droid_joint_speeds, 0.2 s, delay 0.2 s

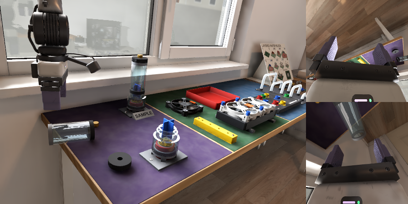R joints 1 56 -59 77 49 -37 -79, 230 -466 135, 0 0 -100, 95 31 0, 81. L joints 20 -5 -4 72 -3 -93 6, 522 163 284, 0 0 -100, 0 -100 0, 94. Torso joints 717. Base. Camera 752 -178 360, -93 -6 -36, -10 99 10

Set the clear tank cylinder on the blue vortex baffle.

[0.05, -0.15, -0.04, -0.29, 0.15, 0.10, -0.25, 0.14, 0.00, 0.00, 0.00, 0.00, 0.00, 0.00, 0.00, 0.00, 0.000, 0.000, 0.000, 0.00]
